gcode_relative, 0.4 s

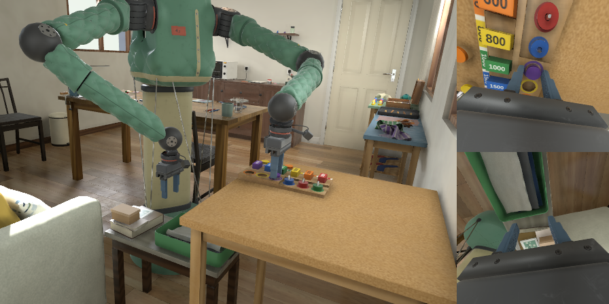R 567 -224 641, 0 0 -100, 56 -83 0, 60. L 890 16 799, 0 0 -100, 57 -82 0, 36. Base. Camera 1693 -609 1151, -84 47 -28, 47 88 5

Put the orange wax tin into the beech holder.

T2 G91 G1 X-7.3 Y10.1 Z25.0 A0.1 B0.1 C0.0 S35.9
